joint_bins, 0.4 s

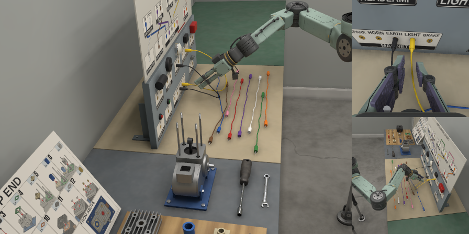R joints 60 95 -92 124 44 -65 74, 814 24 72, 77 4 -64, 5 -100 0, 22. Torso joints 610. Base. Camera 513 1501 812, 24 -82 -52, -97 -23 -8

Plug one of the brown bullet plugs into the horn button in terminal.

164 136 140 178 153 129 119 94 129 128 128 128
